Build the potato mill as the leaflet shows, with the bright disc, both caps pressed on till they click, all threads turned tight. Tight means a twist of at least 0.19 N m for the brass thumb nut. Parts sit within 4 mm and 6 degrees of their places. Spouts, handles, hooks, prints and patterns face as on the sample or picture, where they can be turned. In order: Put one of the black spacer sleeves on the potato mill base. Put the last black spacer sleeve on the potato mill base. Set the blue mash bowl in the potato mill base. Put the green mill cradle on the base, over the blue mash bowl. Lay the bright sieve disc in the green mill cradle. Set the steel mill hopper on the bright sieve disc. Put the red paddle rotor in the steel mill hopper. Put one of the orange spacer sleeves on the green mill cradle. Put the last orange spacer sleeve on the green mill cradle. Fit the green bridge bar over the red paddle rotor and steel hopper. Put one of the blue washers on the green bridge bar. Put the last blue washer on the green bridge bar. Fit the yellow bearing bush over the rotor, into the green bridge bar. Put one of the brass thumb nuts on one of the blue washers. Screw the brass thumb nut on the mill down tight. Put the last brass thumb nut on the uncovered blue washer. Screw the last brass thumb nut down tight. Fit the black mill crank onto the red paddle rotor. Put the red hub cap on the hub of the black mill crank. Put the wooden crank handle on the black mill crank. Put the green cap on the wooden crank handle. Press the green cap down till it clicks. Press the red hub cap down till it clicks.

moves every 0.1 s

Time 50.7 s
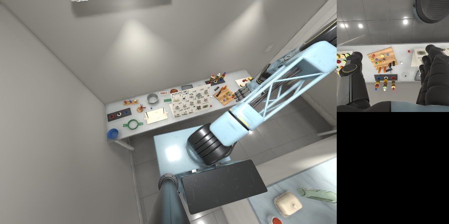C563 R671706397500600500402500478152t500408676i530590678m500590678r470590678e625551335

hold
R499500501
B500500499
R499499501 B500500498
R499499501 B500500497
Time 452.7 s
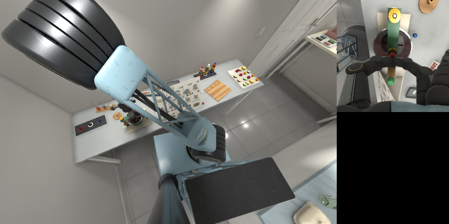C563 R427695350500600500460500592000t500487659i530625657m500508660r470622660e461528297

R500505500t500502498i500498502m500496498r500501499
R500509500i500496504r500499501
R500510500i500494505r500498502
R501512500t500508496m500486492r500498502
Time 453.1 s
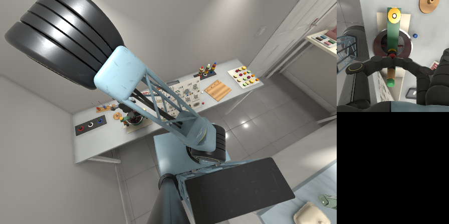C563 R426696350500600501460500592000t500488656i530621660m500507659r470620661e459529298

R501515500t500514492i500495504m500477485r500496503
R501516499t500518490i500492506m500472481r500494505
Ri500492506r500493505
Rt500516493i500492506m500473485r500495503
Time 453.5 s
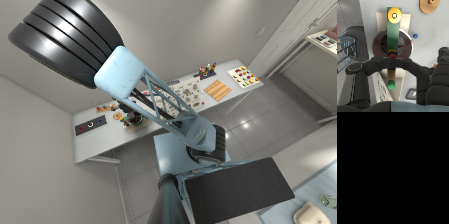C563 R426698350500600501460499592000t500490653i530613666m500506655r470613667e459530299

Ri500492505r500496503
Rt500498505i500513489m500501505r500514489
R501512500t500500505
R501509500
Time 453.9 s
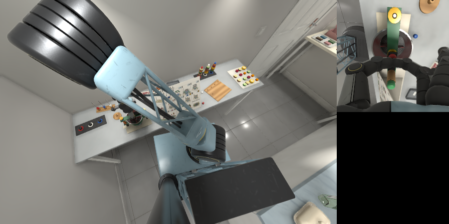C563 R426697350500600501460499592000t500489653i530614666m500506655r470616664e459530299

R501506500t500500504
R500502500
R500500500t500501503
R500500500
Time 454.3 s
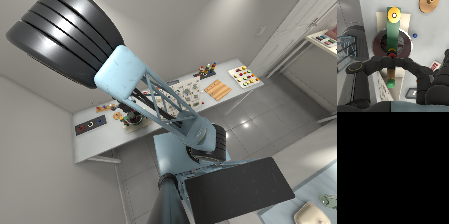C563 R426696350500600501460499592000t500488656i530624657m500508658r470624658e460529298

Rt500500501m500498499
Rt500507496i500497503m500486492r500498502
Rt500514490i500494505m500476483r500494505
Rt500517488i500492506m500472479r500491508
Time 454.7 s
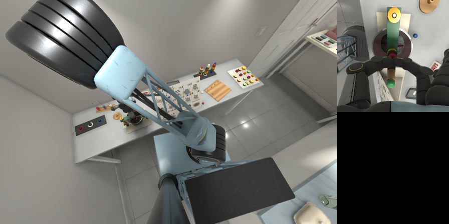C563 R427696350500600500460500592000t500489656i530622659m500506658r470622660e460529298

R500499499t500514491i500495504m500477483r500493505
R500496499t500502497i500501499m500493493r500500499
R500495499t500488501i500506496m500512500r500505496
R501496500t500483502i500507495m500520502r500507494
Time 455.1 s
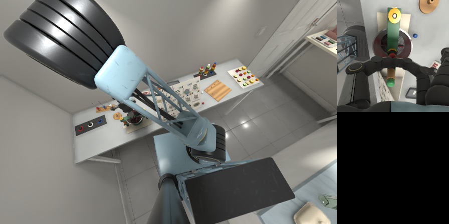C563 R427695350500600500460500592000t500488655i530620661m500507657r470614666e461528298

Ri500505496m500518503r500507494
Rr500506495
Rr500506495
Ri500502498
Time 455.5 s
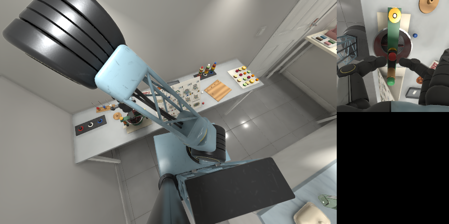C563 R427695350500600500460500592027t500474658i530623658m500524660r470622659e461528298

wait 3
R500500500
hold
hold
R501506500
R501512500
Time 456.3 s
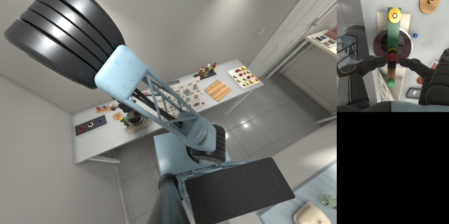C563 R427696350500600500460500592029t500472658i530623659m500525660r470625657e460529298

hold
R500504500
hold
hold
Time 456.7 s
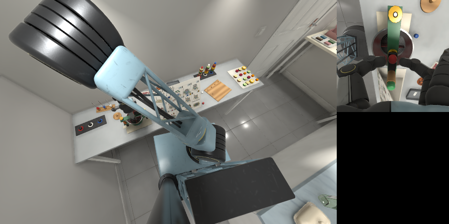C563 R427698350500600500460500592029t500472658i530623659m500525660r470625657e459530299

hold
Rt500505500i500502498m500497500
Rt500506500m500495500
hold
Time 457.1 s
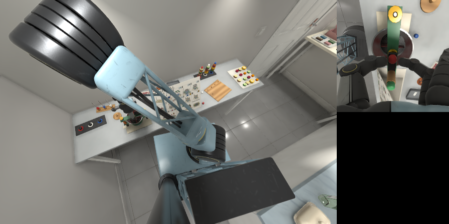C563 R427698350500600500460500592023t500476658i530622659m500522660r470625657e459530299

Rt500504500m500495500
Rt500503500m500495500
Rm500495500
Rt500503500m500495500
Rt500500499i500502498m500498499
